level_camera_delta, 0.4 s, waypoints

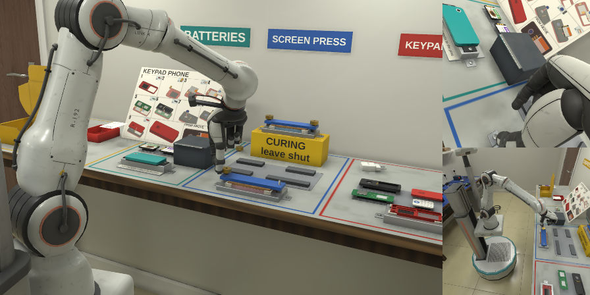R -1 403 1191, -1 100 0, -19 0 98, 29, tips 25 30 178, 22 97 178, 9 62 105, -14 57 94, -30 56 84. Base. Camera 463, 1 29 96, 100 -2 0

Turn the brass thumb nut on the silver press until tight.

R539501503500500500490t498510498i500499500m500500500r500501499l501500499
